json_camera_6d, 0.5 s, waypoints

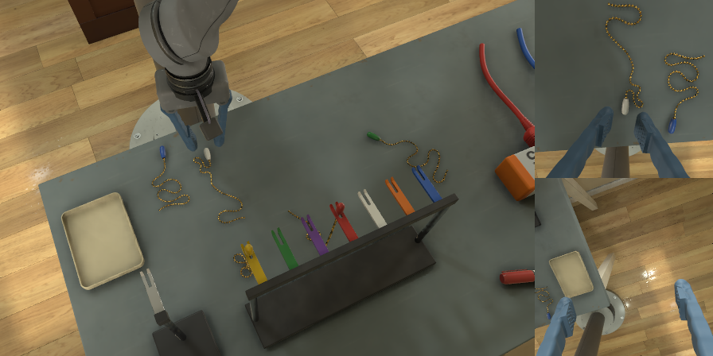R -429 39 482, 0 46 89, -96 25 -12, 124. L -106 -69 801, 0 46 89, -98 18 -9, 28. Camera 732, 0 -46 -89
{"right": {"position": [-0.429, 0.039, 0.482], "rotation": [0.280, 0.853, -0.441, -0.960, 0.251, -0.124], "gripper": 0.124}, "left": {"position": [-0.106, -0.069, 0.801], "rotation": [0.196, 0.873, -0.447, -0.981, 0.175, -0.088], "gripper": 0.028}}

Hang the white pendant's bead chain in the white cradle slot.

{"right": {"position": [-0.428, 0.039, 0.482], "rotation": [0.280, 0.853, -0.440, -0.960, 0.251, -0.124], "gripper": 0.124}, "left": {"position": [-0.106, -0.055, 0.830], "rotation": [0.319, 0.842, -0.435, -0.948, 0.285, -0.143], "gripper": 0.020}}
